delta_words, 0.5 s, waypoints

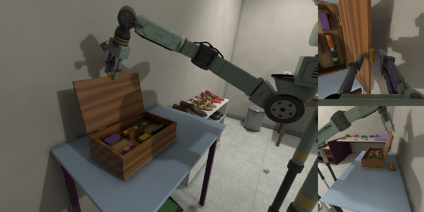R -216 111 716, -37 88 28, -70 -47 54, 40. Base. Camera 456, 1 36 93, 100 -3 0

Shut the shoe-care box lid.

R near 1 tipaway 0 close 18 B499499500
